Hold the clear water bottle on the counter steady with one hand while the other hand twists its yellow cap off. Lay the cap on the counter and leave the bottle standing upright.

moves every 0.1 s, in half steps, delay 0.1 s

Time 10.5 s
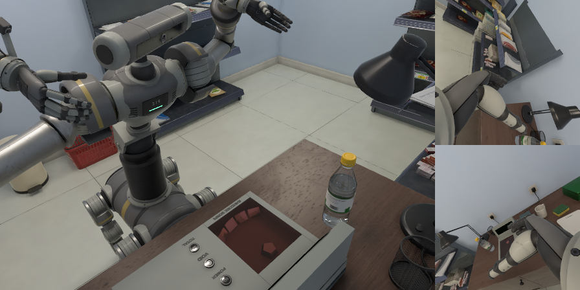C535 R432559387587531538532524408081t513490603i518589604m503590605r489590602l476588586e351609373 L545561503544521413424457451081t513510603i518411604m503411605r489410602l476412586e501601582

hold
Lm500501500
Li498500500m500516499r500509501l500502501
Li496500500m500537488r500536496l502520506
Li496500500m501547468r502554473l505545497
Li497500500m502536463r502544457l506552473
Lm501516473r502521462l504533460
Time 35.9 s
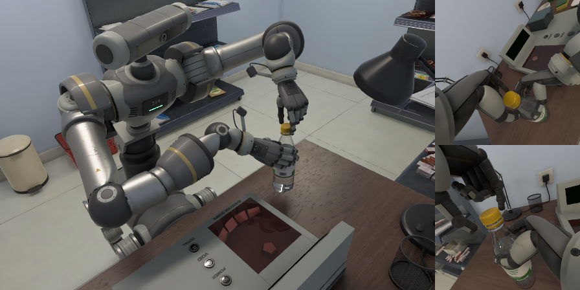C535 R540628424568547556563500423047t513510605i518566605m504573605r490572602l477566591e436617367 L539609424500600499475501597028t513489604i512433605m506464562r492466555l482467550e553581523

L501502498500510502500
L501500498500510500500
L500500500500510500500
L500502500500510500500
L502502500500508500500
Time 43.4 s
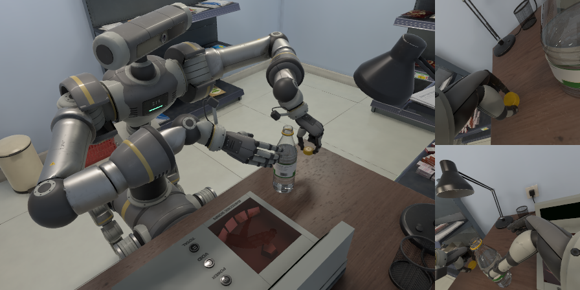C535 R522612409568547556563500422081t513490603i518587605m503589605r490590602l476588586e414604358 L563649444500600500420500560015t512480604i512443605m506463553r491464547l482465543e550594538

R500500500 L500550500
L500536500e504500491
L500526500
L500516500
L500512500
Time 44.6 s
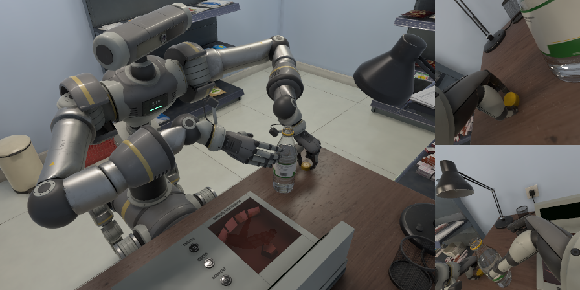C535 R522612409568547556563500422081t513490603i518587605m503589605r490590602l476588586e414604357 L563661444500600499422501563015t512481604i512443605m506463553r491464547l482465543e550595536

hold
Li500499500
Lt500501500i500499500
Lt500503500i500497500
Lt500507500i500492500m500501503r500501502l500501502
Lt500511500i500487500m500501506r500501503l500501503
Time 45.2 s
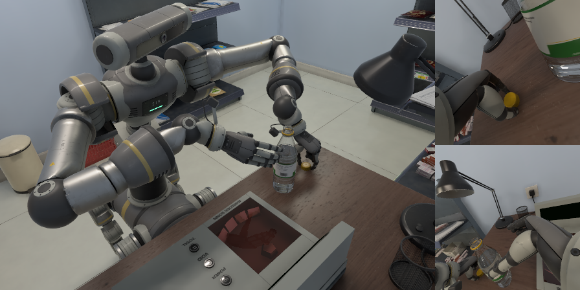C535 R522612409568547556563500422081t513490603i518587605m503589605r490590602l476588586e414604357 L563661444500600499422501563021t512484604i512439605m506463553r491464547l482465543e551595536

Lt501515500i501483500m500501507r500502506l501502505
Lt501514499i501484499r500500504l500501503
Lt501510499i501489499m499500504r500500502
Li500498500r500500502l500500501
Lt500498501i500505501l500500501
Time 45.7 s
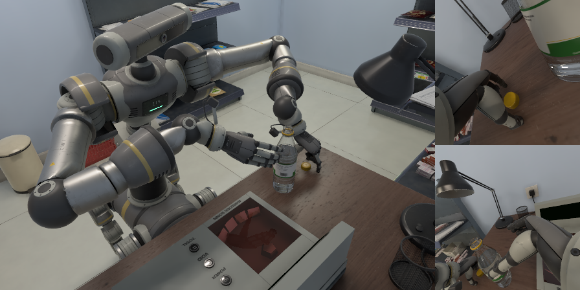C535 R522612409568547556563500422081t513490603i518587605m503589605r490590602l476588586e414604357 L563661444500600500422500563047t513501603i513419604m505464561r491466552l481467547e551595536

L500494500t500495501i500507501
L500480500t500494501r500500502l500500501
L500460502499500496500i499503500l501500501
L497434505496500491500i499501500
L496414509493500487500l501500501
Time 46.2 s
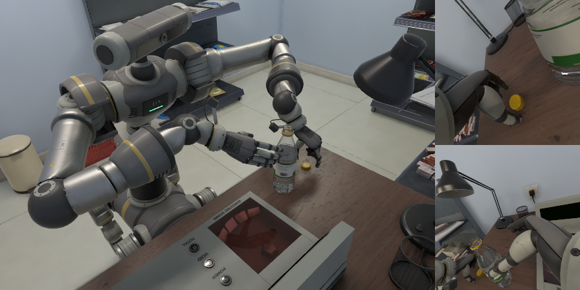C535 R522612409568547556563500423081t513490603i518587605m503589605r490590602l476588586e414604357 L563652445503600498422504563038t513496604i512427605m505464562r491466555l482467549e549595539

L496408516489500480500
L493414520486500477500
L492434518487500481500l500501501
L496456516490500486500
L498478509496500491500
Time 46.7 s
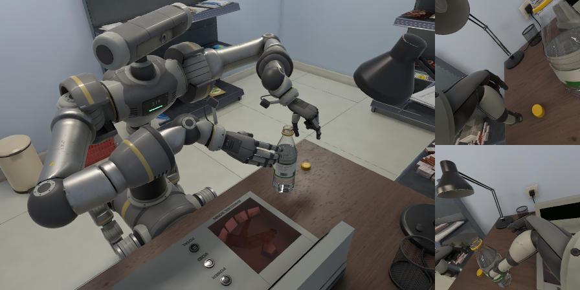C535 R522612409568547556563500423081t513490603i518587605m503589605r490590602l476588586e414604357 L562632449521597487425524561037t513495605i512427605m505464562r492466555l482467550e544597549

hold
hold
hold
hold
hold
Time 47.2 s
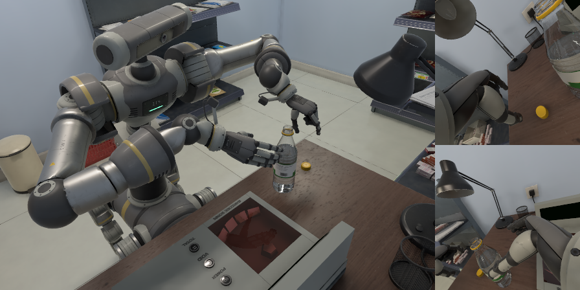C535 R522612409568547556563500422081t513490603i518587605m503589605r490590602l476588586e414604357 L562631449522597487425526561037t513495605i512427605m505464562r492466555l482468550e543597549

hold
hold
hold
hold
hold
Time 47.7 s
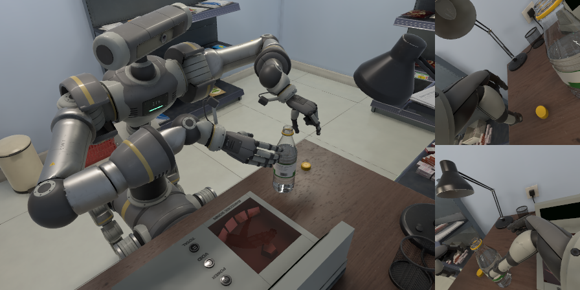C535 R522612409568547556563500423081t513490603i518587605m503589605r490590602l476588586e414604357 L562631449522597487425526561037t513495605i512427605m505464562r492466555l482468550e543597549

done
